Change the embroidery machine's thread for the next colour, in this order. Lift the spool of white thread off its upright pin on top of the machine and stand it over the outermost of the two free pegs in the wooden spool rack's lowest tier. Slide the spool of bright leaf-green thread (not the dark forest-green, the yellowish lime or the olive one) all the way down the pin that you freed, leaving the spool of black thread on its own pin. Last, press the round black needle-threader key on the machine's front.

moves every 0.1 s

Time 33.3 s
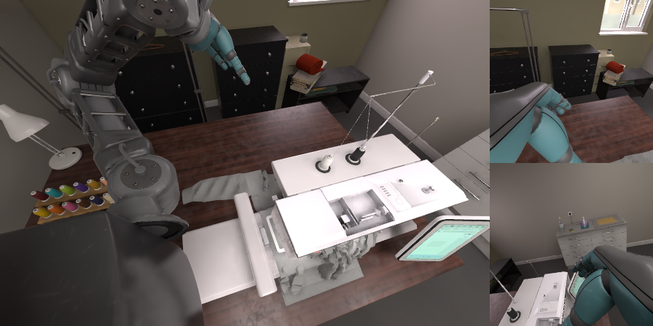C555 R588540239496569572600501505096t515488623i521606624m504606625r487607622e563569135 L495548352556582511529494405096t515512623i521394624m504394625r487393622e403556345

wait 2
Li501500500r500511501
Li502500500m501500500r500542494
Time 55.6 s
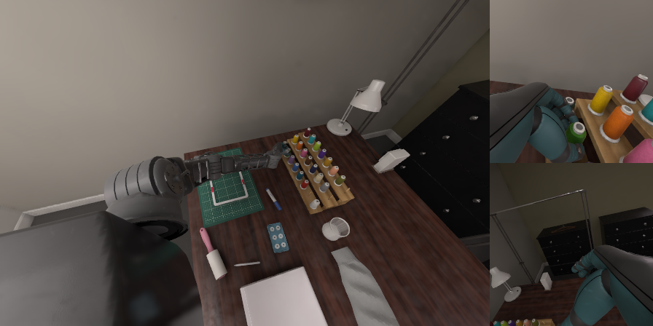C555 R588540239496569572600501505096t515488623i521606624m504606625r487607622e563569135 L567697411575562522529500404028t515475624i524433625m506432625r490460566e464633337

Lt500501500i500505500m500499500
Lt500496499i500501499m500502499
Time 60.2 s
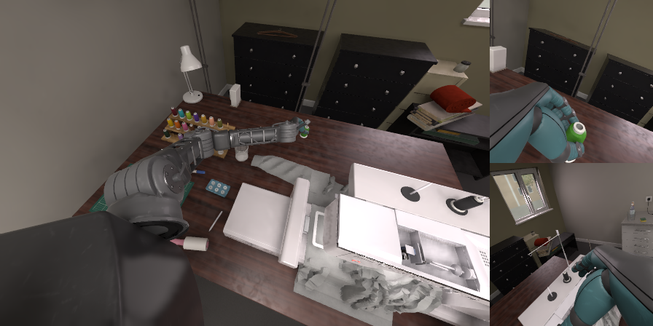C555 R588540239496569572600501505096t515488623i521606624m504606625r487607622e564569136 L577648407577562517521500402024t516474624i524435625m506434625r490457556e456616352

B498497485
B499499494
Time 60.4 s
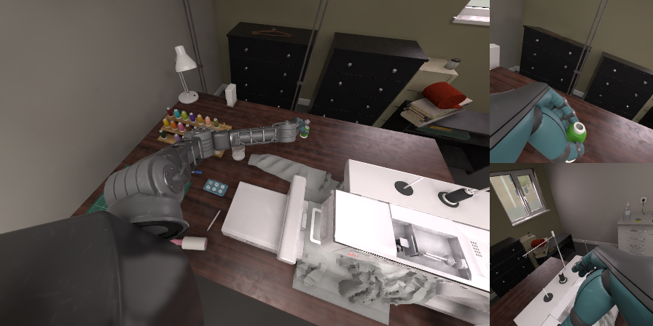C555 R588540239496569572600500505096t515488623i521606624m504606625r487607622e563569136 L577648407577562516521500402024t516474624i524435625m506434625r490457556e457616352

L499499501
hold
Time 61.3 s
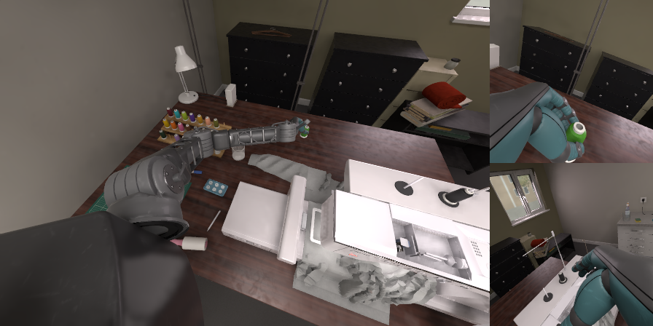C555 R588540239496569572600501505096t518490624i521607624m504607625r487607622e563569135 L577648407577562516520500402024t516474624i524435625m506434625r490457556e457616352

Rt557554489i503522488m500522494r499512496
Rt553580469i505532477m500535486r497525488
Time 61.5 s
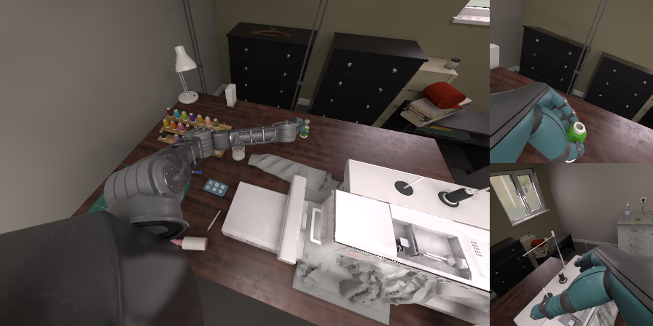C555 R588540239496569572600501505084t562522620i523621617m504622622r487615619e563569135 L577648407577562516520500402024t516474624i524435625m506434625r490457556e457616352

Rt516588454i504526479m500532484r496528484
Rt485567461i503515486m501521486r497519486
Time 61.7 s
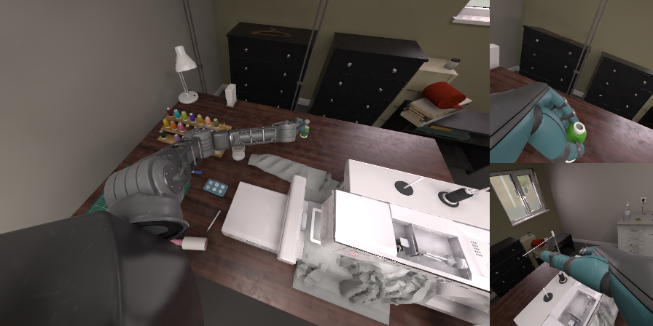C555 R588540239496569572600501505046t578580587i526640601m504644611r484635608e563569135 L577648407577562516520500402024t516474624i524435625m506434625r490457556e457616352

Rm501512489r498510491
Rt487510496i501500500m500505495
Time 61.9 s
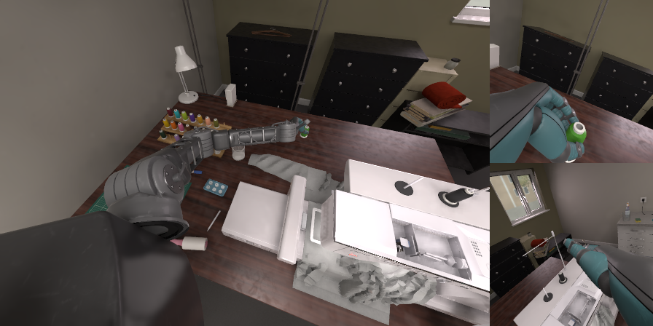C555 R588540239496569572600501505030t563600576i527642599m505649606r483638604e563569135 L577648407577562516520500402024t516474624i524435625m506434625r490457556e457616352

Rt495498506i501492508m500483512r500493506
Rt493489513i502483515m500425520r503448520
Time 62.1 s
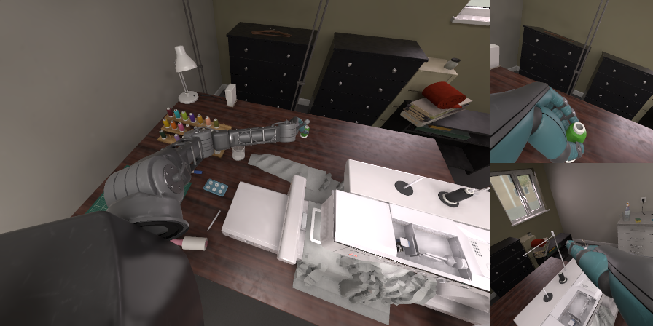C555 R588540239496569572600501505024t558599580i527637604m504640613r483635607e563569135 L577648407577562516520500402024t516474624i524435625m506434625r490457556e457616352

Rt485484515i502476517m501394484r506406496
Rt476482512i501478513m501414448r506412455
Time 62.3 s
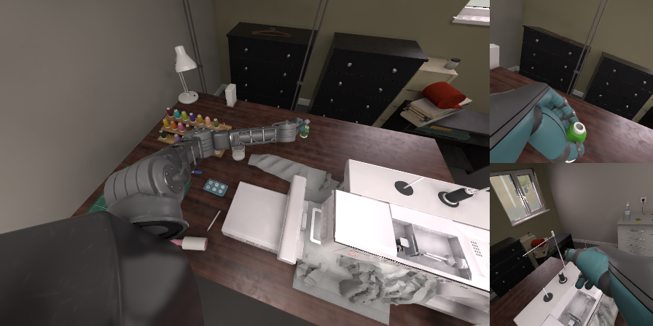C555 R588540239496569572600501505000t547589591i529621616m505557610r488564614e563569135 L577648407577562516520500402024t516474624i524435625m506434625r490457556e457616352

Rt482488505i500486507m501462446r504450441
Rt489494502i500492504
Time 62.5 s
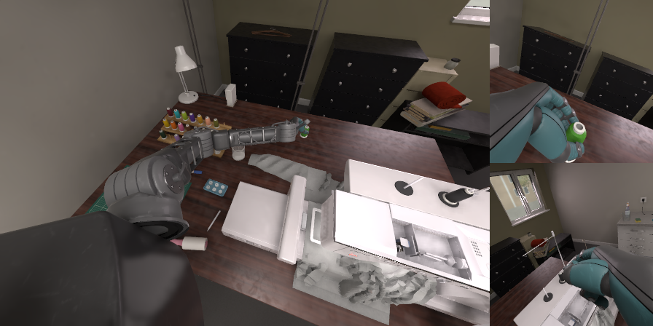C555 R588540239496569572600501505000t536582594i529614619m505539575r490537575e563569135 L577648407577562516520500402024t516474624i524435625m506434625r490457556e457616352

Rt496497501r501500488
Rt500497501m500501494r500501494
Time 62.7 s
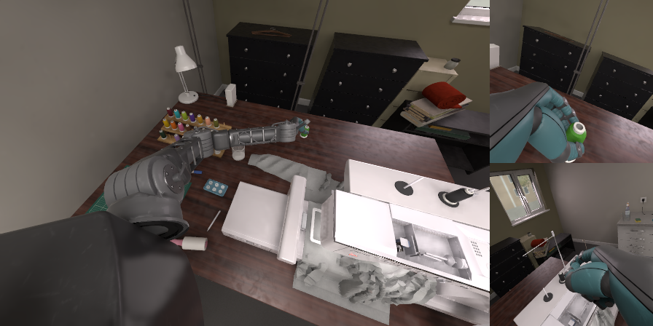C555 R588540239496569572600501505000t532580594i529610621m505539569r491537563e563569135 L577648407577562516520500402024t516474624i524435625m506434625r490457556e457616352

R503507499r500501495 L503496495500502500500
R507520497501500500500t500498500 L509488485500504500500
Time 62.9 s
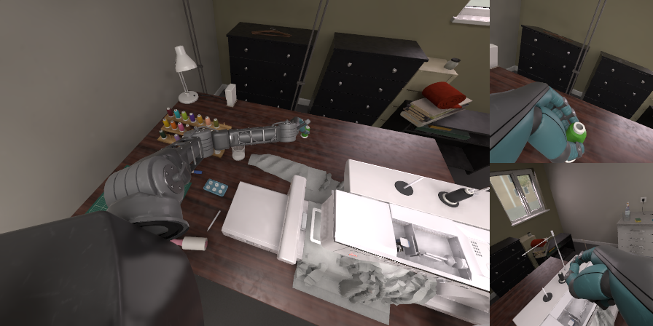C555 R589542239496569572600500505000t533578595i529610622m505540564r490537559e563569135 L578647405577562515518500402024t516474624i524435625m506434625r490457556e457616352

R511533494502500500500 L516480476500506500500
R515542492502500500500 L521475469500508500500
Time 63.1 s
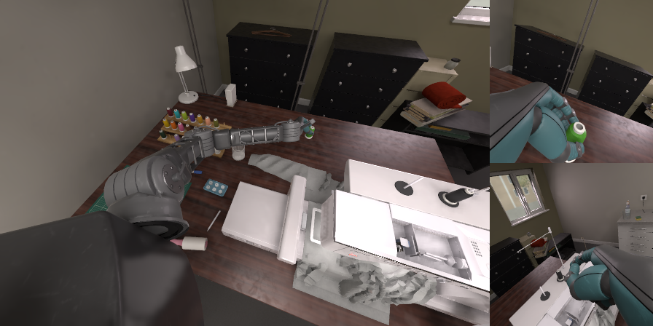C555 R591548238496568573600500505000t533578594i529610622m506540564r491537558e561574131 L581643401578562512515500401024t516474624i524435625m506434625r490457556e458616353

R517546492502500500500 L524473466500510500500
R517549492502500500500 L526471466500511500500e514495502
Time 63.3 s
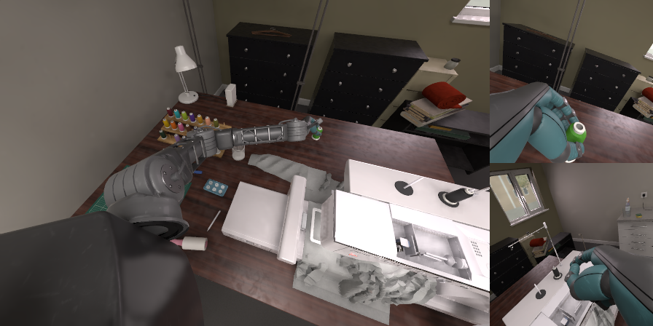C555 R595560236496567574600500505000t532578594i529610622m506540564r491537558e558580126 L588636391578562505506500400024t516474624i524435625m506434625r490457556e460615353

R517549491502500500500 L527471465500511500500e517495501
R518549491502501500500 L528471465500510500500e520497499
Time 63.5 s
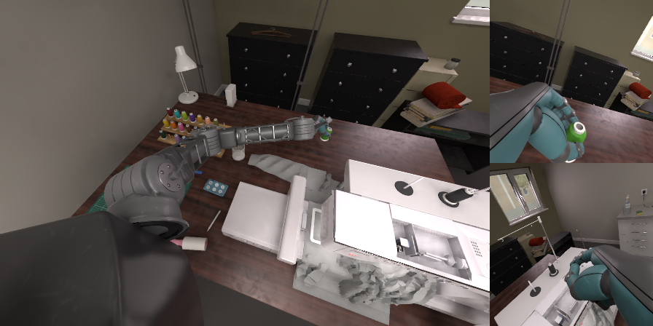C555 R599571234496565576600500505000t532578594i529610622m506540564r491537558e555586121 L594629383578562499498501400024t516474624i524435625m506434625r490457556e464614353

R518550491502501500500 L528473465499510500500e522498497
R517550492502500500500 L528472465499510499500e524498496
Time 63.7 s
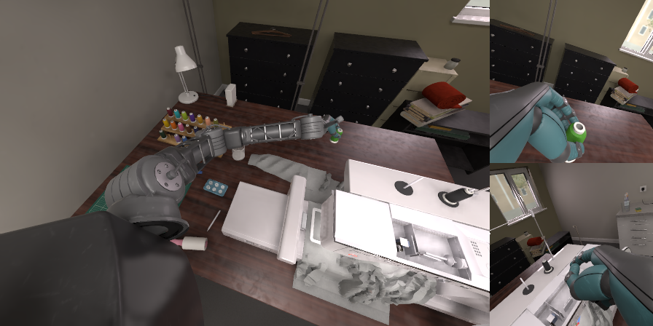C555 R603582232496564577600500504000t532578594i529610622m506540564r491537558e551590118 L600623376578562492491500400024t516474624i524435625m506434625r490457556e469614352

R517550492502500500500 L528472465500510499500e525497495
R518550491502500500500 L528473464500510500500e527497494
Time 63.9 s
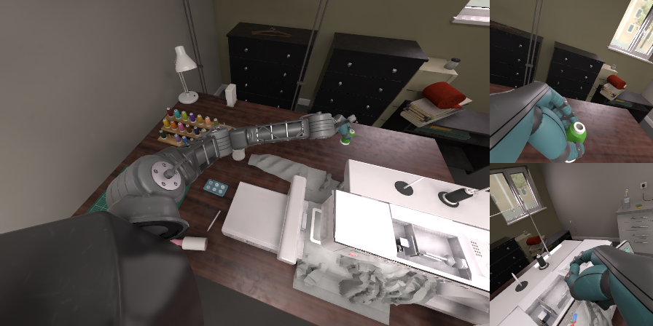C555 R607593230496563578600500505000t532578594i529610622m506540564r491537558e548594115 L606617367578562487483500401024t516474624i524435625m506434625r490457556e474613351

R518549491503501499500 L527473464500510500500e528496493
R517549491 L526473463500510500500e528495492
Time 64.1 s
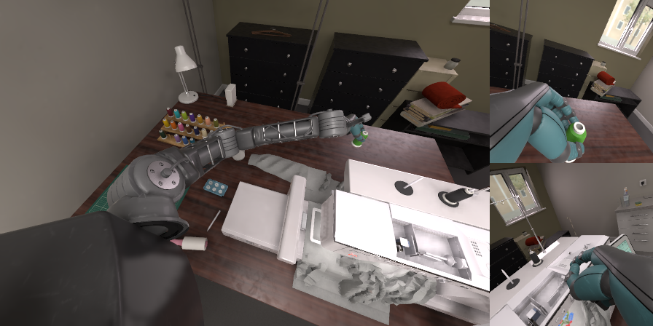C555 R611603229497561579600500504000t532578594i529610622m506540564r491537558e544597113 L612611359576562481476500403024t516474624i524435625m506434625r490457556e481612350

R517549491502500500500 L525474462500510500500e528494491
R518550492502500500500 L524474461500510499500e528493490
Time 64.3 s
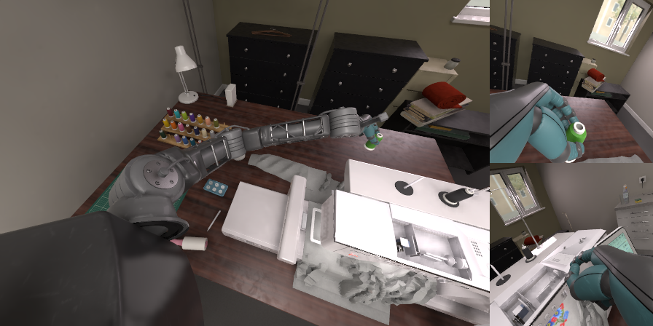C555 R615614227497560580600500504000t532578594i529610622m506540564r491537558e542600112 L617606350575562475468500405024t516474624i524435625m506434625r490457556e487611348

R518550492502501500500 L523474460500510499500
R517549492503501500500 L521474460500510500500
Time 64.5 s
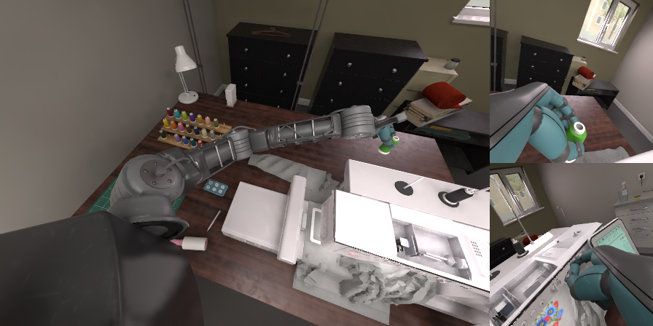C555 R619625225497559581600500504000t532578594i529610622m506540564r491537558e541604112 L622600341573562470461501408024t516474624i524435625m506434625r490457556e493610345

R516547491 L519476460499509500500
R515542492502500500500 L516478463499508500500
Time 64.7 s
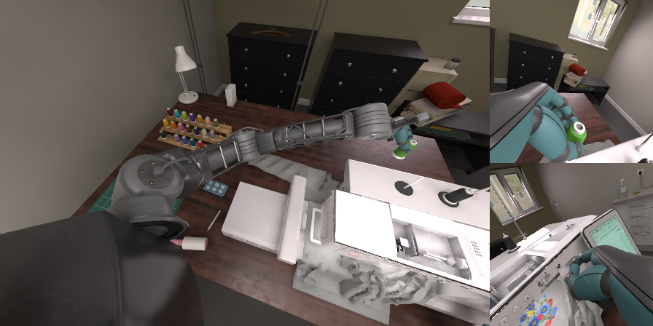C555 R622635223497557582600500504000t532578594i529610622m506540564r491537558e540606113 L626595332571561465455500410024t516474624i524435625m506434625r490457556e499608342

R513536494 L512482468500506500500
R511530495501501500500 L509486474500505500500
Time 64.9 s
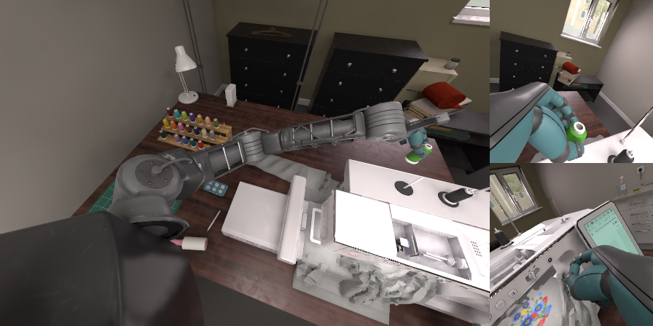C555 R625643222497556583600500504000t532578594i529610622m506540564r491537558e540608115 L628591326569562462452500413024t516474624i524435625m506434625r490457556e503606339

R507520496 L506491483500504500500
L503495493
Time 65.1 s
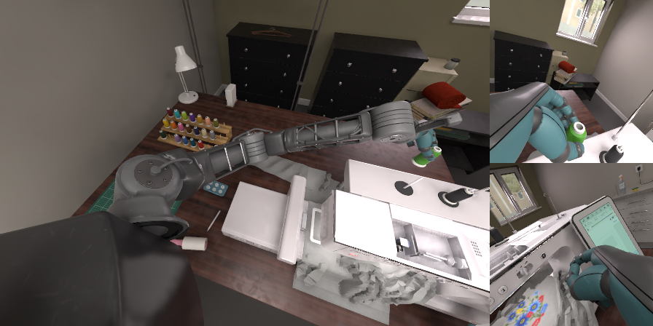C555 R626646222497556583600500503000t532578594i529610622m506540564r491537558e540609116 L629590323568562460450500414024t516474624i524435625m506434625r490457556e505606338

L500499499
hold
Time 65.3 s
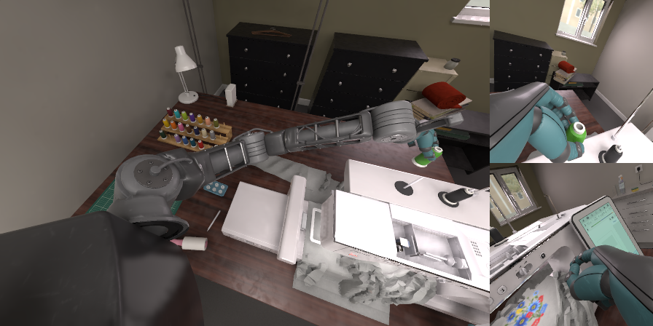C555 R626646222497556583600500503000t532578594i529610622m506540564r491537558e540609116 L629589322568562460449500414024t516474624i524435625m506434625r490457556e506605338

R501500500
L500500500
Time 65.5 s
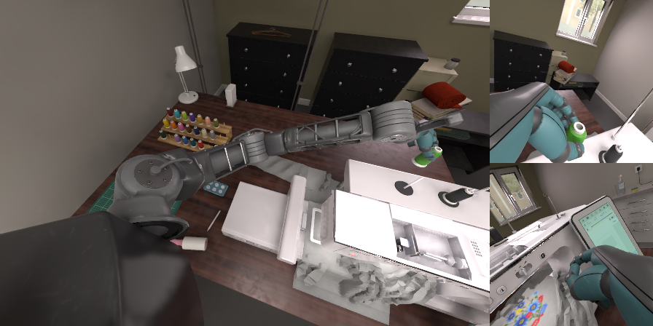C555 R626646222497556583600500503000t532578594i529610622m506540564r491537558e540609116 L629589322568562460449500414024t516474624i524435625m506434625r490457556e506605338

Le499497503
hold
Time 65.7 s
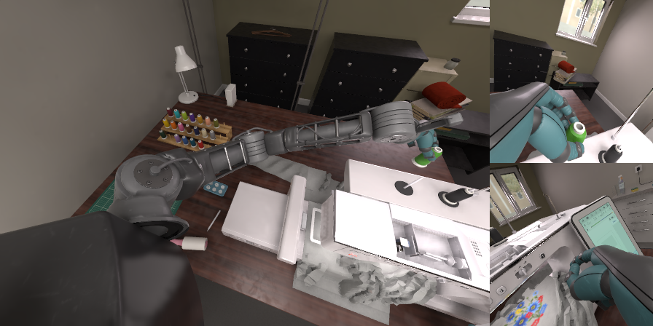C555 R626646222498556583600500503000t532578594i529610622m505540564r491537558e540609116 L629589322568562460449500414024t516474624i524435625m506434625r490457556e505605338

hold
hold
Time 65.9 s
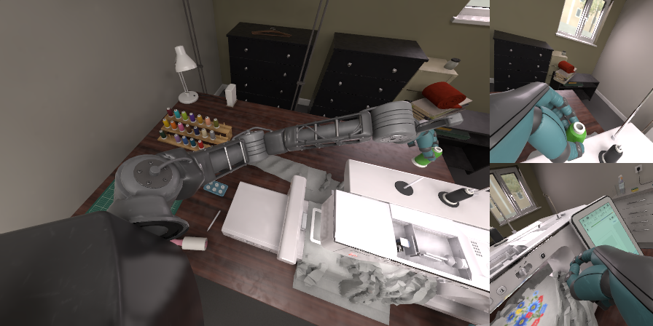C555 R626646222498556583600500503000t532578594i529610622m505540564r491537558e540609116 L629589322568562460449500414024t516474624i524435625m506434625r490457556e505605339

L505501493501500501500
L509503486502500502500
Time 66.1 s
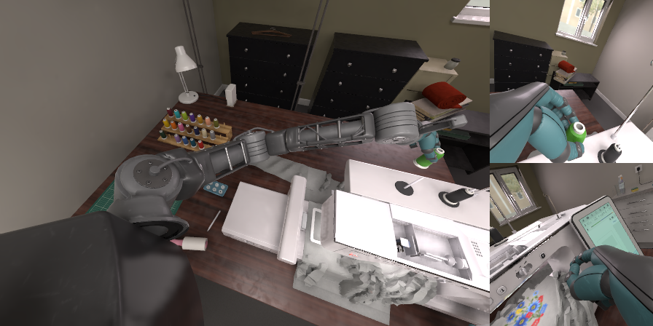C555 R626646222498556583600500503000t532578594i529610622m505540564r491537558e540609116 L631590320567563461449500414024t516474624i524435625m506434625r490457556e506604338

L511505482503500502500
L510507484503500502500
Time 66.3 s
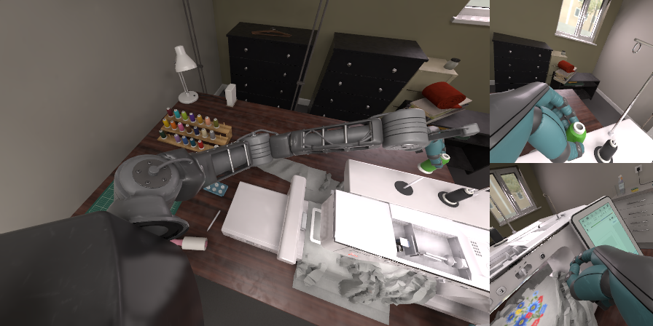C555 R626646222498556583600500503000t532578594i529610622m505540564r491537558e540609116 L633591317566565462449501414024t516474624i524435625m506434625r490457556e509604335

L507509489
L504511495
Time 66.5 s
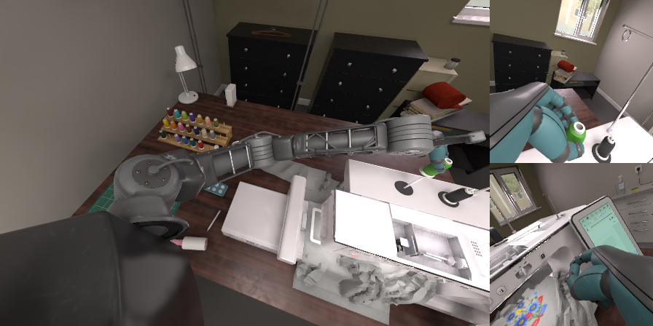C555 R626646222498556583600500503000t532578594i529610622m506540564r491537558e540609116 L634593315566565463449502414024t516474624i524435625m506434625r490457556e511604333

L501512498
L500510499
